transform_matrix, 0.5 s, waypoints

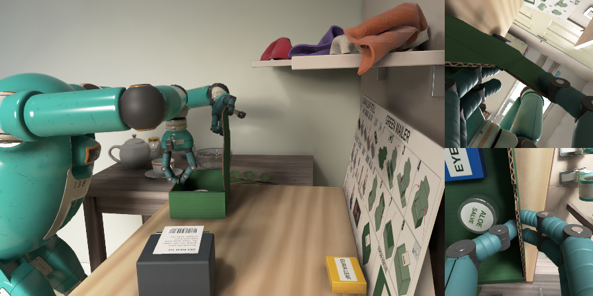R 416 4 874, 0 1 -100, -100 9 0, 0, tips 0 -6 143, 12 7 145, -12 9 145. L 552 43 1035, 13 -96 -26, 45 -18 88, 40, tips 0 30 145, 12 -28 147, -12 -27 147. Base. Camera 595 -1070 1192, -5 98 -21, 100 4 -4
right matrix: -0.085 -0.996 0.004 0.416 -0.996 0.085 0.007 0.004 -0.007 -0.004 -1.000 0.874; gripper: 0.000; thumb: 0.000 -0.006 0.143; index: 0.012 0.007 0.145; middle: -0.012 0.009 0.145
left matrix: 0.886 0.447 0.125 0.552 0.226 -0.181 -0.957 0.043 -0.405 0.876 -0.261 1.035; gripper: 0.040; thumb: 0.000 0.030 0.145; index: 0.012 -0.028 0.147; middle: -0.012 -0.027 0.147
base: 0.000 0.000 0.000

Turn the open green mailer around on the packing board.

right matrix: -0.086 -0.996 0.005 0.416 -0.996 0.086 0.007 0.004 -0.007 -0.005 -1.000 0.874; thumb: 0.000 0.011 0.133; index: 0.012 -0.006 0.138; middle: -0.012 -0.007 0.137
left matrix: 0.961 -0.247 0.125 0.534 0.051 -0.287 -0.957 0.047 0.273 0.926 -0.263 1.008; gripper: 0.039; thumb: 0.000 0.028 0.145; middle: -0.012 -0.028 0.147
